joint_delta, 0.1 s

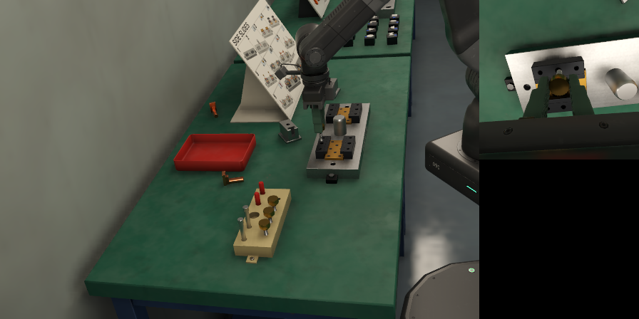R joints 25 30 101 0 50 -164, 408 -233 107, 0 0 -100, -64 -76 0, 24. Torso joints 472. Base. Camera 1015 976 830, -26 -82 -51, -91 38 -15

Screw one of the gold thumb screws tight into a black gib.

R498503503500494502476
